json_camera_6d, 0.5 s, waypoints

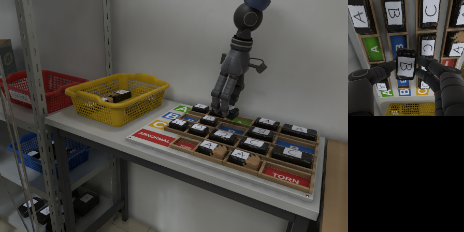R 165 -34 855, -13 89 45, -59 29 -75, 44, tips 0 -34 176, 15 32 178, -15 32 178. Base. Camera 398, 5 -92 -39
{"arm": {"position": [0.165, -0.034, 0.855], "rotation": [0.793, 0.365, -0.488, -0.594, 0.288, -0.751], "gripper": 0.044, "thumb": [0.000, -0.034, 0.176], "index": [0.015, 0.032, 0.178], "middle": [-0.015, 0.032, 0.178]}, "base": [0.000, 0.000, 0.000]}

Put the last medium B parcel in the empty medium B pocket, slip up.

{"arm": {"position": [0.193, -0.013, 0.874], "rotation": [0.873, 0.221, -0.436, -0.487, 0.321, -0.812], "gripper": 0.030, "thumb": [0.000, -0.027, 0.174], "index": [0.015, 0.026, 0.177], "middle": [-0.015, 0.026, 0.177]}, "base": [0.000, 0.000, 0.000]}
